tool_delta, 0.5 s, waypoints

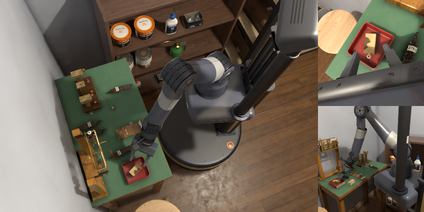R -37 1404 274, -27 79 -55, -92 -5 39, 56. Camera 2236, 4 93 36, 100 -4 0

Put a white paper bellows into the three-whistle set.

R448499461534487451500
